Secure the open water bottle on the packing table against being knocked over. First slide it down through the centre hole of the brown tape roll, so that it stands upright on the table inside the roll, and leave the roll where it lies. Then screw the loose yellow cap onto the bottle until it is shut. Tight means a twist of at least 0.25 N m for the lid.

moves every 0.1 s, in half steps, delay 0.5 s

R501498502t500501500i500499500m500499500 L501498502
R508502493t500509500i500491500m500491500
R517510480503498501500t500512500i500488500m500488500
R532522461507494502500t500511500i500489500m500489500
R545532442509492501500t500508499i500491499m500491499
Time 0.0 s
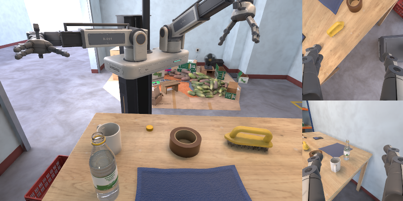C528 R411535403557508418420484443126t500425646i512574647m488574647e397531465 L598528437483591461442523578126t500575645i512426647m488426647e597483481

R555540430511490503500t500506500i500496500m500496500
R560544424511490503500t500503500i500501500m500501500
R559546422511490503500t500503502i500494501m500494501
R561546420512490505500t500499500i500498500m500498500
R561546420512490505500t500504500i500496500m500496500
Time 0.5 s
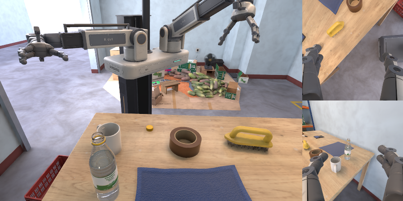C528 R415538397559511420422485440106t500438646i512561647m488561647e399532461 L598528437484591461442523578126t500575645i512426647m488426647e597483481

R561546422511492503500t500516499i500489500m500489500
R561546422511492503500t500503500i500498500m500498500
R561544422511490503500t500496499i500503499m500503499
R561544420514490504500t500491499
R561546420514490504500
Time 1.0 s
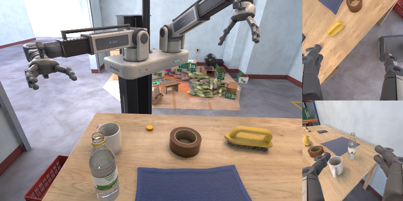C528 R431551376566520428428490431096t500442647i512555647m488555647e407537441 L598528437484591461442523578126t500575645i512426647m488426647e597483481

R558544425511490503500i500502500m500502500
R554540431509492503500
R544530446
R530520463503498501500
R517510482
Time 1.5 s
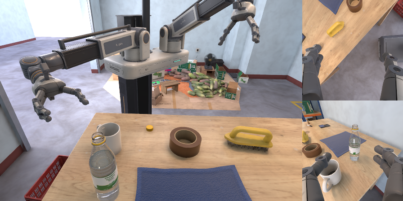C528 R447564354572529437435496424094t500444646i512555646m488555646e415543417 L598528437484591461442523578126t500575645i512426647m488426647e597483481

R506502494
hold
hold
hold
hold
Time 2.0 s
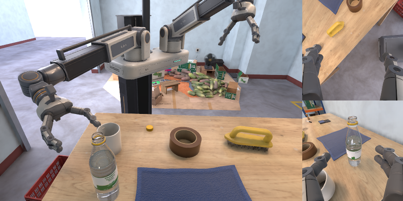C528 R458573340575534443439500421096t500443645i512556647m488556647e423549398 L598528437483591461442523578126t500575645i512426647m488426647e597483481

R499494503
R499492504
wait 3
R511506494
R522518485
R534528475
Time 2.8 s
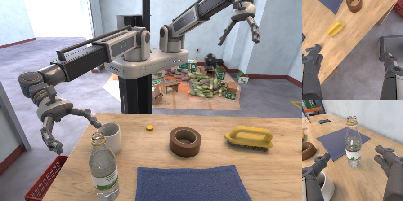C528 R458573339574534443439500421096t500443645i512556647m488556647e424549397 L598528437483591461442523578126t500575645i512426647m488426647e597483481

R542534468t500506500i500496500m500496500
R547534462t500507500i500495500m500495500
R549530462i500495500m500495500
R543522470t500502500i500495500m500495500
R535514476i500495500m500495500
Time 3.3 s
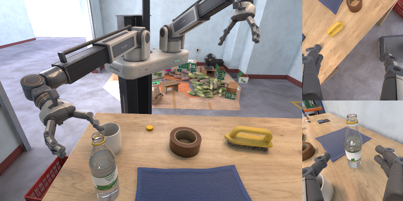C528 R461576337574534443439500421096t500443645i512556647m488556647e425551396 L598528437483591461442523578126t500575645i512426647m488426647e597483481

R526506483t500501500i500495500m500495500
R519504488t500502500i500495500m500495500
R511500494t500504500i500495500m500495500
Rt500504500i500495500m500495500
Rt500504500i500495500m500495500
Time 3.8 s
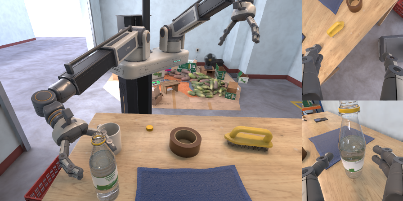C528 R473584328574534443439500421084t500449645i512550646m488550646e434558387 L598528437483591461442523578126t500575645i512426647m488426647e597483481

Rt500503500i500495500m500495500
Rt500503500i500495500m500495500
Rt500505500i500495500m500495500
Rt500505500i500495500m500495500
Rt500505500i500495500m500500501
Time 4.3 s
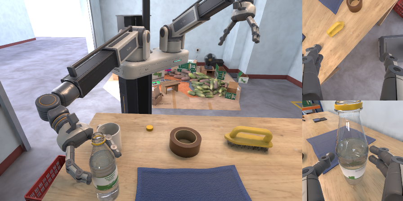C528 R476586325574534443439500421073t500453645i512543646m488543646e438560384 L598528437483591461442523578126t500575645i512426647m488426647e597483481

Rt500505500i500495500m500501500
Rt500501500i500499500m500499500
Rt500507499i500494499m500493499
Rt500514498i500488498m500488498
R501494502t500519496i500484497m500485497
R503480503
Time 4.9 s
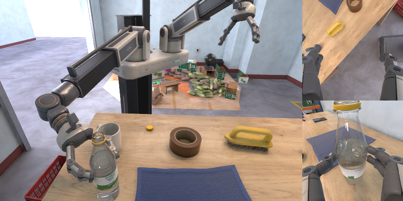C528 R476585325574534443439500421060t500459645i512536647m488537647e438560384 L598528437483591461442523578126t500575645i512426647m488426647e597483481

R506462506t500520496i500483497m500484497
R512438513
R521426521499498498500
R541426535499496498500
R560440550500494500500
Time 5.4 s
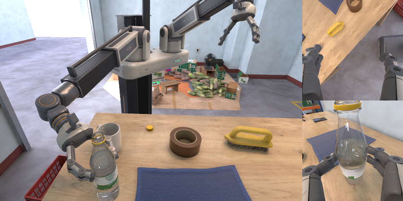C528 R476585325574534443439500421055t500462645i512534646m488535646e438560384 L598528437483591461442523578126t500575645i512426647m488426647e597483481

R574462561500492500500
R579482563500492500500
R581492564499494498500
R582496566499494498500
R582496566500492500500
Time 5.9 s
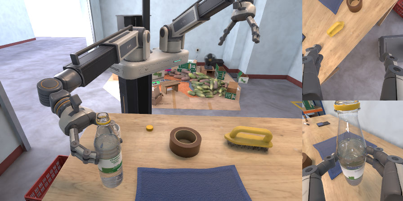C528 R481572329575534444440500420052t500464645i512532646m488533646e442548387 L598528437483591461442523578126t500575645i512426647m488426647e597483481

R581496564500492500500
R581496564500492500500
R581498564500492500500
R579498565500492500500
R577496564500494500500
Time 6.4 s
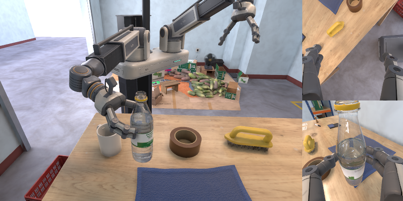C528 R502568344578534448445500417052t500464645i512532646m488533646e458545401 L598528437483591461442523578126t500575645i512426647m488426647e597483481

R571496557499494498500
R560496550499494498500
R543496537
R527494525
R512496513
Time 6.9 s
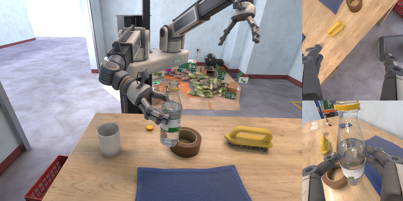C528 R523568361582534453450500413052t500464645i512532646m488533646e475545414 L598528437483591461442523578126t500575645i512426647m488426647e597483481

R504496505
hold
hold
R499510503
R498524501499500503500
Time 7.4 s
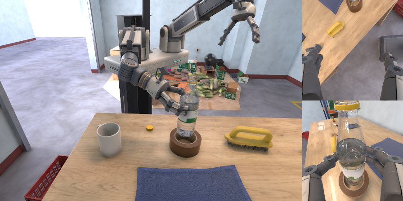C528 R537568372583534456453500412052t500464645i512532646m488533646e485545424 L598528437483591461442523578126t500575645i512426647m488426647e597483481

R497536499
R498540501
R499542503
R499540503
R499534503
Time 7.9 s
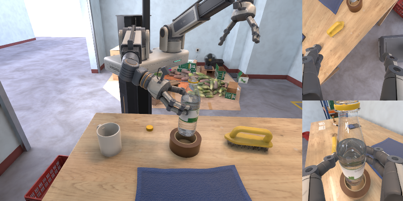C528 R538569372583534456453501412052t500464645i512532646m488533646e486546424 L598528437483591461442523578126t500575645i512426647m488426647e597483481

R499524503
R499516504
R499510503
R499504503
hold
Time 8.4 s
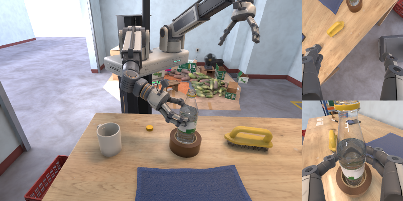C528 R538581372583534456453500412052t500464645i512532646m488533646e486554423 L598528437483591461442523578126t500575645i512426647m488426647e597483481

hold
hold
Rt500509498i500492498m500493499 L494504494497500503500t500492500i500509500m500509500
Rt500501500i500499500m500499500 L487512485496500508500t500488500i500512500m500512500
Rt500499500i500501500m500501500 L479524475493500513500t500489500i500511500m500511500
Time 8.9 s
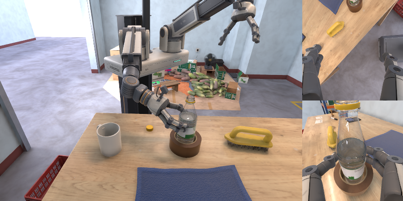C528 R538585372583534456453500412052t500464645i512532646m488533646e485558423 L598528437483591461442523578126t500575645i512426647m488426647e597483481

R499498503t500498500i500502500m500502500 L473530467493500517500t500491500i500510500m500510500
R487492511t500497500i500503500m500503500 L464538459490500522500t500493500i500504500m500504500
R470486518t500493500i500509500m500508500 L460544452489500525500i500504500m500504500
R453476525494496508500t500483500i500519500m500517500 L458546448487500525500t500499501i500504500m500504500
R446472530488492521500t500500501i500496500m500496500 L456546449487500525500t500503500i500502500m500502500
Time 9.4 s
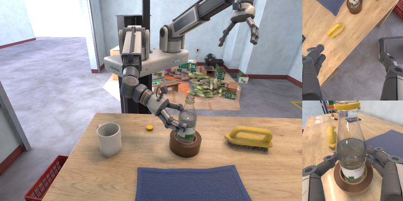C528 R537586372583534456453500412053t500463645i512533646m488534646e485558423 L597529436481590460441523578117t500568646i512434647m488434647e597485480

R452472528478484536500t500511500i500492500m500492500 L456546449487500525500t500498500i500503500m500503500
R463476522471476547500t500513500m500488500 L456546449487500525500t500485500i500512500m500512500
R468480519468472552500t500510500i500495500m500495500 L458546448487500525500t500497500i500502500m500502500
R468482519470468551500t500505500i500496500m500496500 L456546449487500525500t500503499i500496500m500496500
R469484522472464551500t500503499 L456548449487500525500t500507499
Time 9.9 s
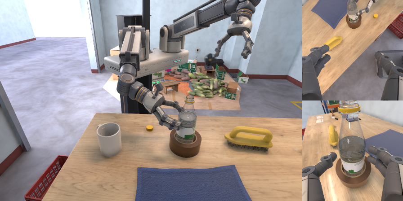C528 R532583375583536457454498411072t500454645i512543647m488543647e481556426 L587540424465581453437517576098t500558646i512443647m488443647e597498474

R470486524474462550500t500509498i500492499m500492499 L456548449487500525500
R472490526475460548500t500501500i500498500m500499500 L459546450487500525500
R473492527477458547500 L457546451487500525500
R474496529481456546500i500502500 L456546449487500525500
R476500531483452545500 L459546450486500523500
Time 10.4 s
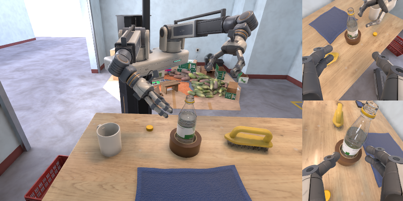C528 R521579381573557462482462409053t500465646i512535647m488535647e478541429 L575553409448565445434510575089t500554646i512448647m488448647e596516466

R478504530487450544500 L463540457490500520500
R481510531489448543500 L470532465492500515500
R484516528490448541500 L478520476
R487524525494446540500 L485512486
R489530518497444537500 L492504494
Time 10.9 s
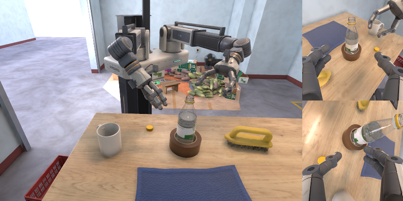C528 R512577388553580472540447425047t500467645i512532647m488532647e481529430 L563566394434543438433503574096t500557646i512444647m488444647e592541454

R494534514499444536500
R497536511503442535500 L501498502
R498534507505442534500
R499532504507446529500
R501532504508452525500
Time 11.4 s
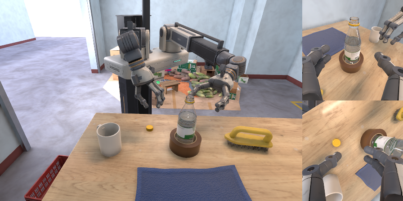C528 R507582395530594485586467461048t500467646i512532647m488532647e488527429 L556573386430534437433500574096t500557646i512444647m488444647e589549448

R501530504505468517500
R499528503502484508500
R499516503
hold
hold
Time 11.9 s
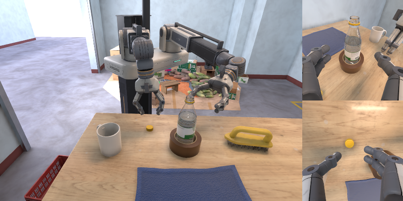C528 R506591397508600496600493504048t500467646i512532647m488532647e497531424 L556574386431534437433500574096t500557646i512444647m488444647e589549448

hold
hold
hold
L499494504
hold
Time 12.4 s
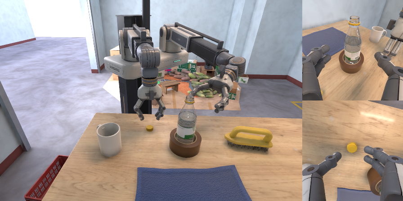C528 R506597397500600500598500520048t500467646i512532647m488532647e500536422 L556574386431534437433500574096t500557646i512444647m488444647e589549448

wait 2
R498506501 L492506494
R497518499 L481518485
R497530497 L469530474
R497534497 L463536468t500493500i500503500m500503500
R495534497 L459536463t500492500i500504500m500504500
R496528499 L457530463t500494500
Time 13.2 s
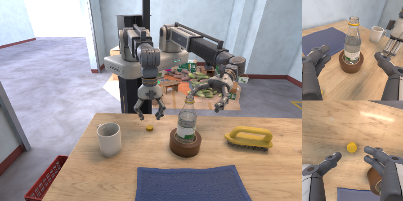C528 R506597397500600500598500520048t500467646i512532647m488532647e500536422 L556573386431534437433500574096t500557646i512444647m488444647e589549448

R498522501501502502500 L463522468t500499500i500504500m500504500
R501516502t500504500i500496500m500496500 L469514476i500504500m500504500
R501512502500500500500t500505500i500495500m500495500 L477506482t500499500i500504500m500504500
R501510502t500505500i500495500m500495500 L481504487i500504500m500504500
Rt500505500i500495500m500495500 L489500493t500497500i500504500m500504500
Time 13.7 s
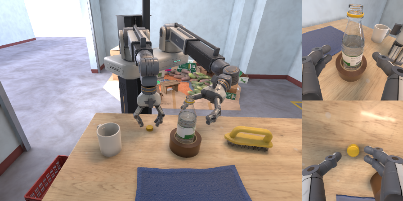C528 R505606396500600500598500520048t500467646i512532647m488532647e500542421 L547582378430534437433500574088t500551646i512446647m488446647e583556441

R499502503t500505500i500495500m500495500 Lt500497500i500504500m500504500
Rt500505500i500495500m500495500 Lt500497500i500504500m500504500
Rt500505500i500495500m500495500 Lt500497500i500505500m500505500
Rt500505500i500495500m500495500 Li500505500m500505500
Rt500506500i500495500m500495500 Lt500497500i500505500m500505500
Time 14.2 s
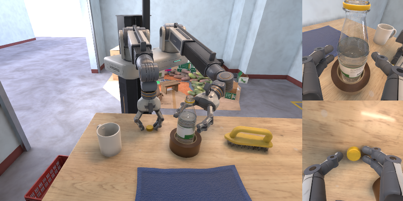C528 R505610396500600500598500519040t500471646i512528647m488529647e500546420 L540586372430534437433500574081t500550646i512452647m488452647e577560435

Ri500495500m500495500 Lt500497500i500505500m500505500
Rt500506500i500495500m500495500 Lt500496500i500505500m500505500
Rt500501499i500500499m500495500 Lt500495500i500505500m500505500
Rt500505498i500497499m500498499 Lt500495500i500505500m500505500
Rt500512496i500492498m500494498 Lt500495500i500505500m500500499
